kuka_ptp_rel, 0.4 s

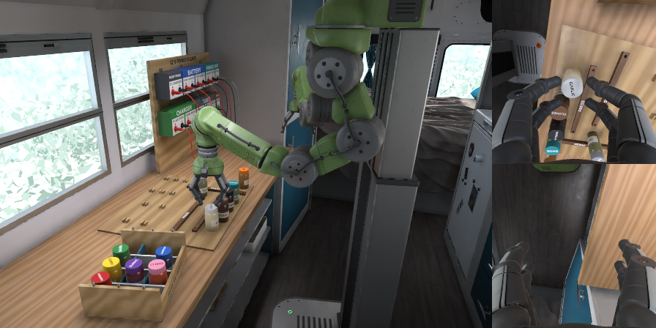R joints 80 -16 73 60 109 160 28, 150 -595 169, 0 0 -100, 100 2 0, 126, tips 18 -74 147, 18 74 147, -18 74 147, -18 -74 147. L joints -18 -27 69 70 120 147 -38, 423 86 120, 0 1 -100, 100 6 0, 36, tips 19 25 147, 18 -26 147, -18 -26 147, -18 26 147. Torso joints 711. Base. Camera 169 1059 634, 13 -92 -37, -99 -14 0

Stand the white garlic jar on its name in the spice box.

R: PTP_REL {A1 0.02, A2 0.08, A3 -0.07, A4 -0.03, A5 0.03, A6 -0.02, A7 0.01}
L: PTP_REL {A1 -1.10, A2 0.60, A3 -2.02, A4 0.82, A5 1.07, A6 -1.36, A7 2.18}
L: GRIP(35.2)
